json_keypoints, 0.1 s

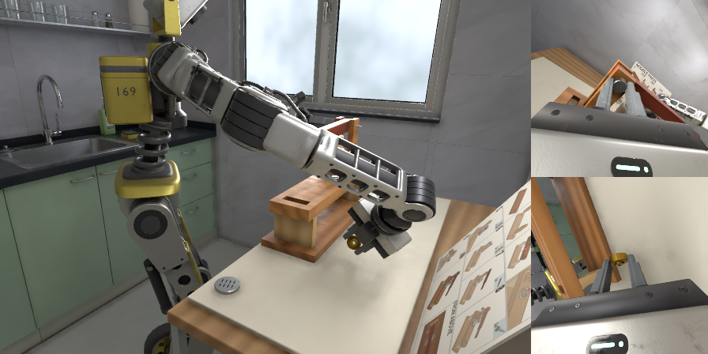R 375 -452 64, -3 68 -73, 36 -68 -64, 28. L 476 -140 261, 63 -78 -1, -69 -56 45, 23. Camera -14 -1004 421, 30 90 -31, 95 -31 1
{"right": {"points": [377.6, -533.2, 151.8, 365.8, -435.3, 79.1, 383.2, -468.3, 48.1]}, "left": {"points": [401.1, -45.9, 262.6, 461.4, -151.6, 270.7, 491.1, -127.4, 251.6]}}

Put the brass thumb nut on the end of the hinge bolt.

{"right": {"points": [383.5, -533.2, 151.7, 383.7, -445.3, 69.4, 396.8, -456.7, 59.6]}, "left": {"points": [401.9, -46.9, 262.5, 469.9, -146.2, 265.5, 483.8, -134.9, 256.6]}}
